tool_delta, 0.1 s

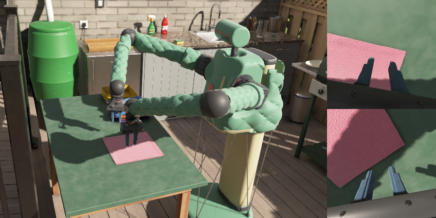R -214 942 1750, -1 100 -2, -100 -1 -2, 31. L -107 943 1511, -2 100 -1, -91 -2 -41, 31. Base. Camera 1856, 3 44 90, 100 -7 0

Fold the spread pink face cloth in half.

R514527508501499481500 L498529509502500500500 B500500500
